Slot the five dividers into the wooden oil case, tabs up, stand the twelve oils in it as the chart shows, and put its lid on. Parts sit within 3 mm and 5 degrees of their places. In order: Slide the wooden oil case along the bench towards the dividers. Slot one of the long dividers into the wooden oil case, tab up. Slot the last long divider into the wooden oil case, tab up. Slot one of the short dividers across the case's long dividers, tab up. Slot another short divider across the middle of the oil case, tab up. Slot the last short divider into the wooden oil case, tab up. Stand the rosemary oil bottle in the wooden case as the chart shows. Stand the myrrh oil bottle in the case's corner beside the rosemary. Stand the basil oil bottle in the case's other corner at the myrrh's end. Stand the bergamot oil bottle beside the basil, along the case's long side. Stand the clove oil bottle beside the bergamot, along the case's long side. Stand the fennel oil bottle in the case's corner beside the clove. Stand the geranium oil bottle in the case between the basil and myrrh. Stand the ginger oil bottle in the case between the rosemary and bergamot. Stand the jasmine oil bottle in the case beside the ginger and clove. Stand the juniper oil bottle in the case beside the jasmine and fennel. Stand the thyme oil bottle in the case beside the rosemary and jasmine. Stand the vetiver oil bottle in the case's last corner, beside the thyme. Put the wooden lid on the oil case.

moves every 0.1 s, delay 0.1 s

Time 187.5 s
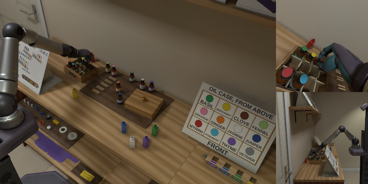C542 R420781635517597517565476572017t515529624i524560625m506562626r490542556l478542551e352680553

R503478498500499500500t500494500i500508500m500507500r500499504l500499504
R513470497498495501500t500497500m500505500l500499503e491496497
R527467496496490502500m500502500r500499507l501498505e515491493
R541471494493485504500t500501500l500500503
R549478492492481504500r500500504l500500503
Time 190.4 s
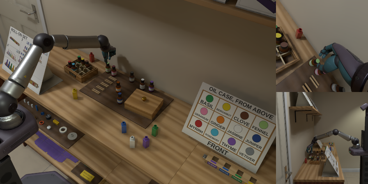C542 R456775631500600500522500598029t515525624i524568625m506569626r490540566l479539560e387695552

R500517499
R500510499
hold
hold
hold
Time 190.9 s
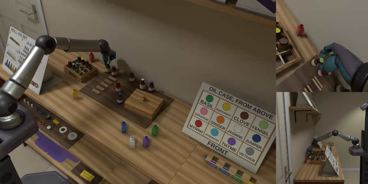C542 R456781631500600500522500598029t515525624i524568625m506569626r490540566l479539560e388697553

hold
Rt500506500i499495500m500494500
hold
Rt500505500i500495500m500494500
Rt500505500i500495500m500494500
Rt500500499i500495500m500494500
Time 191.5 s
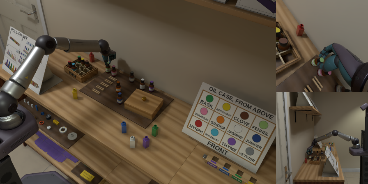C542 R456781631500600500522500598017t515530625i524562626m506562626r490540566l479539560e388697553

Ri500495500m500500499
Rt500505499i500499500m500497499
Rt501514497i499498499m500495498r500500499l500500498
Rt502517496i499496498m500493497r500500497l501500497
Rt501514496i499494498
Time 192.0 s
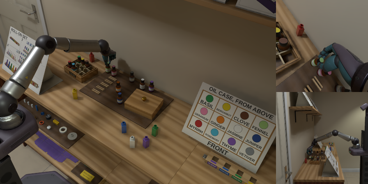C542 R456781631500600500522500598015t515531624i524561626m507561626r491540565l479539558e388697553

R500494499m499492497r500500497l501501497
R500484499r500500497
R495471498l500500498
R486460497r499500497l500500498
R473455496t501513496m500492496l500500498
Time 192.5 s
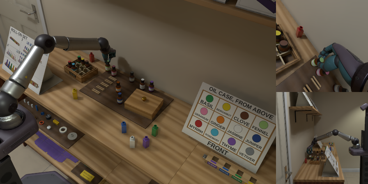C542 R455774631500600500522500598014t515532624i524560626m506561626r490540560l479540554e386693552

R461455494t501515495i499493497m500491496r500501497l500501498
R452459493t501517495i498492497m500490496l500501498
R447462493i498492497r500501498e460460485
R449470493r499501498l500501499
R455482494t501518494l500501499
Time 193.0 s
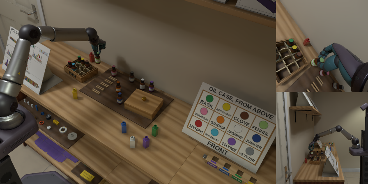C542 R437758629500600501522499598014t515532624i524560625m507560626r490541557l478541552e371677547

R466495494
R480505496r500502499
R492509497
R498508499
hold
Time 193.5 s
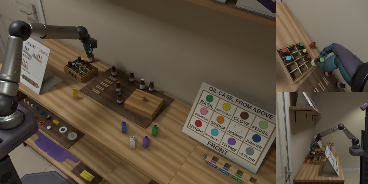C542 R428759628500600500522500598014t515532624i524560625m507560626r490543556l478542551e365673545

hold
R500500498
hold
hold
hold
R500509499500500498500
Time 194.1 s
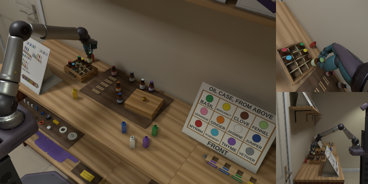C542 R428760628500600500522500598014t515532624i524560625m507560626r490543556l478542551e365674545

R499520500500500497500
R499528500t500517494m499490495
R500530499501500498500
R501530498501500499500
R500531498
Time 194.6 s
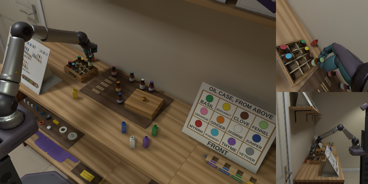C542 R428770629503600500522499598014t515532624i523560625m506560626r490543556l478542551e366677548

R500530499
R500527498
R501521498
R500513498
R500507499
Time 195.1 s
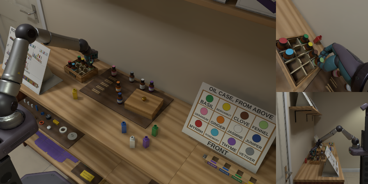C542 R428780629503600501522499598014t515532624i523560625m506560626r490543556l478542551e369681550

hold
hold
hold
Rt499513496i499494498m500493497
R500498498t500504499i500498499m500497499
R500497498t500499500i500501500m500501500
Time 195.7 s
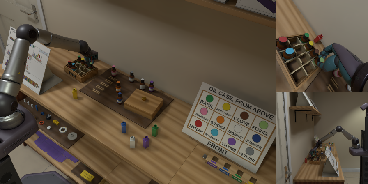C542 R428781629503600501522499598014t515531624i523560625m506560626r490543556l478542551e370681551

R500495498t500497500i500503500m500503500
R501486498t500496500i500505500m500505500e499495496
R504476498t500494500i500507500m500508499r500498504l501498502e498492494
R519468495t500497500m500505499l500499503
R537466492500500501500r500498507l501498506
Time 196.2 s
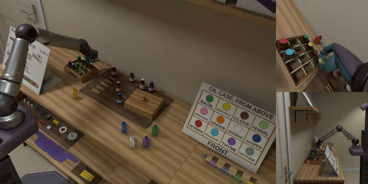C542 R428777629503600501522499598027t515525624i524567625m506568625r490542558l479541552e369679549

R554470489r500500504l500500504
R564477487r500500502l500500502
R568482486499500502500r500500502l500500502
R568486486
R562493487r500500502
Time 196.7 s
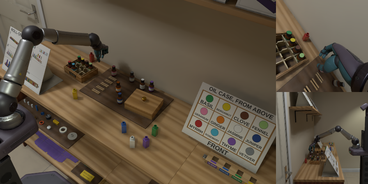C542 R451766624501600500522500598029t515525624i524569625m506568625r490541563l478540557e382684548

R552502488500500501500r500500502l500500501
R534510492
R518514495r500499501e519515498
R506512498l501499501
R501508498
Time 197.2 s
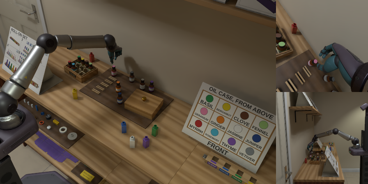C542 R467768621500600499522501598029t515525624i524569625m506568625r490540566l478540559e393692547

R499504499
hold
hold
hold
R499507501
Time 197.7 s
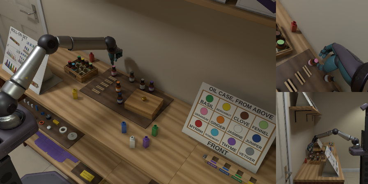C542 R467770621500600500522500598029t515525624i524569625m506568625r490540566l479539560e394693547

R498516502
R498524503
R498527502
R499524500501500500500
R499518499
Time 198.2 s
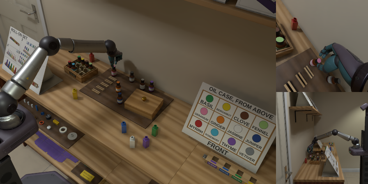C542 R467779622500600500522500598029t515525624i524569625m506568625r490540566l479539560e395697549

R500511498
hold
hold
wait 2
Rt500505500i500496500m500496500
hold
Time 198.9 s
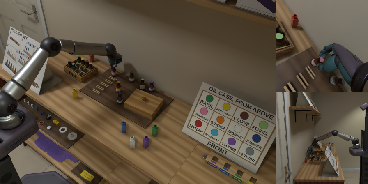C542 R467782622500600500522500598028t515525624i524568625m506568625r490540566l479539560e395698549

Rt500505500i500495500m500496500
Rt500504500i500495500m500496500
Rt500504500i500495500m500496500
Rt500499500i500495500m500496500
Ri500501500m500496500
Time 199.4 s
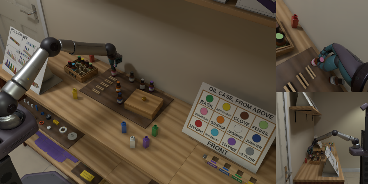C542 R467782622500600500522500598017t515530625i524562626m506562625r490540566l479539560e395698549

Rt501506498i499498499m500499499
Rt501514496i499496498m500498498r500501498l500501498
Rt501516496i499493498m500497498r500500497l501500497
R499493499t501513497r500500497l501500497
R499483499m500495498r500500497l501500497
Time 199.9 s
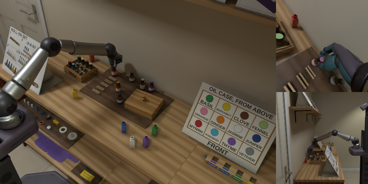C542 R467782622500600500522500598014t515533624i524562625m506562625r490540564l479539557e395698549

R496470500500499500500i499492498m500494498r500500497
R489458501500497500500r500500497l500500498
R477454505500495500500t502514496r500500497l500500498
R462456509500492500500t502516495i498491497m500493497l500500498
R450464512500489500500t502517495r500501497l500501498e474472496
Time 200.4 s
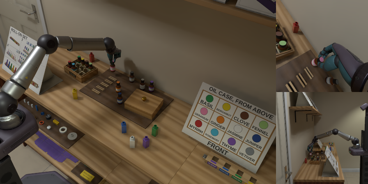C542 R463768623500600501518499598014t515532624i524561626m506561625r490540559l479539554e389690548

R442471514500487500500
R439477515500486500500m499493497l500501499
R437480515500486500500i498490497r499501499l500501499
R436481515499486500500
R436481515499486500500
